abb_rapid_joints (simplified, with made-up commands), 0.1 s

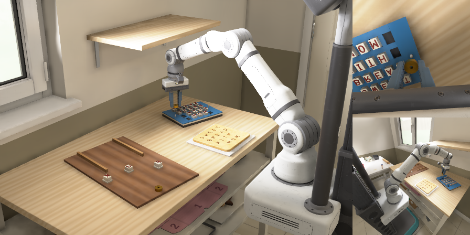R joints 15 45 71 0 64 -160, 696 -173 85, 0 0 -100, 58 82 0, 26. Torso joints 405. Base. Camera -370 1370 834, 52 -76 -40, -82 -57 0
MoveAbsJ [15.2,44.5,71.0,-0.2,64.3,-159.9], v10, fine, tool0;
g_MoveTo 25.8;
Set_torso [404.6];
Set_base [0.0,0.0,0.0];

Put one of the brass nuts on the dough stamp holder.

MoveAbsJ [15.2,44.9,71.2,-0.2,63.6,-159.9], v20, fine, tool0;
g_MoveTo 0.0;
